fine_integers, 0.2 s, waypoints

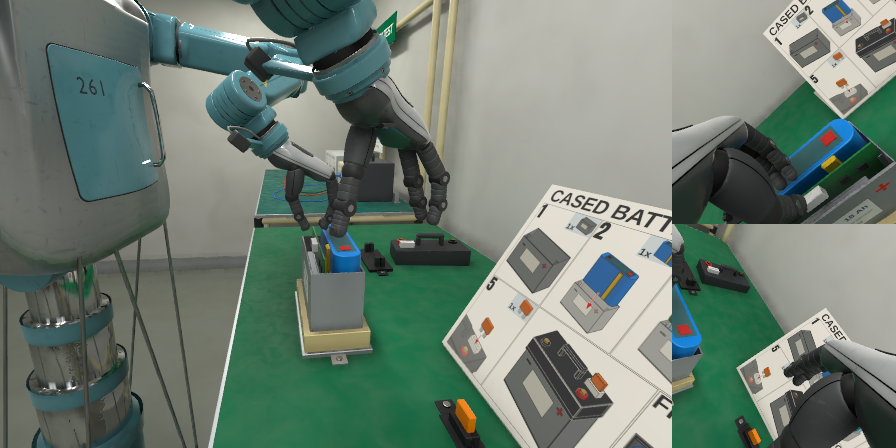R 507 -180 254, 0 0 -100, 83 56 0, 96, tips 15 -12 123, 21 106 124, 4 106 125. L 417 38 187, 6 4 -100, -97 -24 -7, 16, tips 15 -31 124, 21 -62 125, 4 -62 125. Base. Camera 457 -538 345, -1 96 -27, 100 1 2
50677,-18021,25350,14683,27763,-4,9600,1504,-1201,12308,2119,10562,12425,407,10632,12533,41730,3834,18667,-24237,18891,-346,1609,1515,-3106,12412,2102,-6181,12491,436,-6248,12515,0,0,0

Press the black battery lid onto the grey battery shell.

50672,-18023,25353,14683,27762,-5,9600,1500,-1198,12309,2123,10560,12426,403,10630,12534,41727,3834,21667,-24245,18889,-326,1627,1551,-3133,12414,2095,-6179,12487,444,-6226,12488,5,-20,0
